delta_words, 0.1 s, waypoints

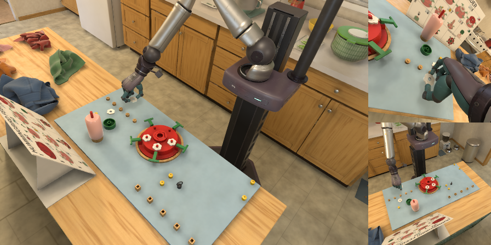R -174 780 906, -1 100 0, -79 -1 -61, 18, tips 17 24 107, 17 68 108, 6 44 63, -10 42 56, -22 42 51. Base. Camera 843, 6 71 71, 100 -9 0

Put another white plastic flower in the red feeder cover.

R right 57 up 15 near 79 cw 5 tipright 1 close 14t500507497i501492497m500500500r499501500l500500500 B500500500
